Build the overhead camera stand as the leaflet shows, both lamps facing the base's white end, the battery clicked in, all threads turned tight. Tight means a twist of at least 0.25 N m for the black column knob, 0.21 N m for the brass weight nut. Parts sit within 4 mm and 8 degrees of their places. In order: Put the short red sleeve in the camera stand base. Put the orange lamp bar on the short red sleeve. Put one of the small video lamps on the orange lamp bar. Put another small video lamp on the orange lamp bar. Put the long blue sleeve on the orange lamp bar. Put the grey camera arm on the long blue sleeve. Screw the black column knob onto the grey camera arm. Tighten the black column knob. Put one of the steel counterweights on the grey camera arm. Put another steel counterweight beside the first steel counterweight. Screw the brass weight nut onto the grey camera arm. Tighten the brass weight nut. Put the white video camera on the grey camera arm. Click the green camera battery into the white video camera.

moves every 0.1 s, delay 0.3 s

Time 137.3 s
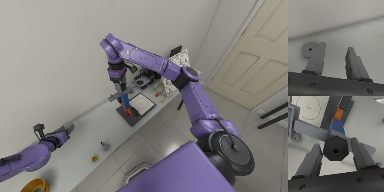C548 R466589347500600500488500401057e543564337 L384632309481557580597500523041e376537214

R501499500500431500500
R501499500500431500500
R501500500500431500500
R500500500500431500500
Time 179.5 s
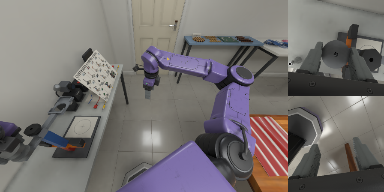C548 R505600346500600501533499594064e586557326 L388584268455589501501500600051e376540192

hold
hold
hold
hold
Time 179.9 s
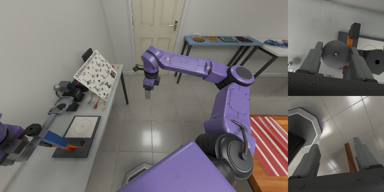C548 R505600346500600501533499594064e586557326 L388589267455589501501500600051e375542192

L500501500500500500519
hold
hold
hold
L502496499
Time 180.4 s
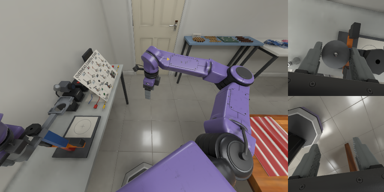C548 R505600346500600501533499594064e586557326 L388589268455589501501500600068e375542192

L505489499
L510478501
L513468504500501500500
L505465513500503501500
